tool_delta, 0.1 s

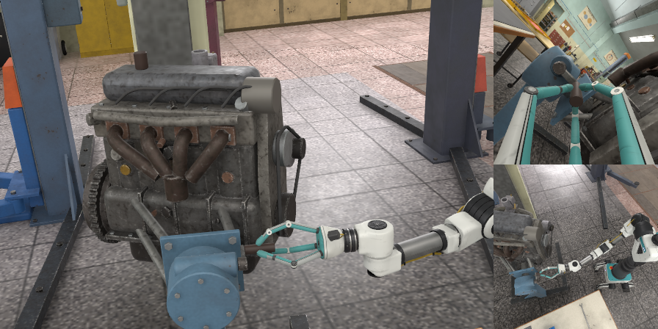R -16 765 1248, -100 0 -7, -7 -30 95, 16, tips 0 -12 198, 12 7 199, -16 8 199. Camera 1606, -3 40 92, 100 7 0

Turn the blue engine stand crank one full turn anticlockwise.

R513503500500500474535t500535483i457475473m548474471
